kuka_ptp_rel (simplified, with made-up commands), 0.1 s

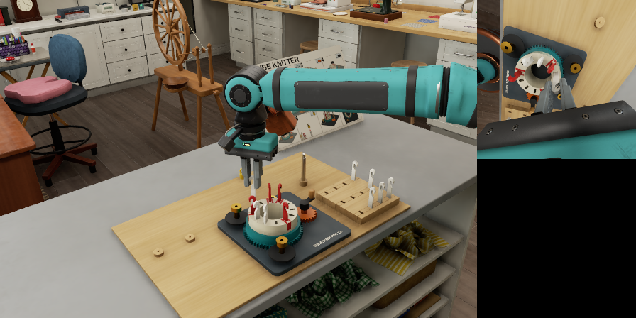R joints -28 1 93 0 86 91, 599 283 153, -1 0 -100, 89 45 0, 14. Camera -82 839 674, 71 -54 -46, -62 -78 -5

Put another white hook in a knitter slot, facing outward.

PTP_REL {A1 0.01, A2 -0.11, A3 0.51, A4 0.00, A5 -0.40, A6 -0.01}
GRIP(0.0)
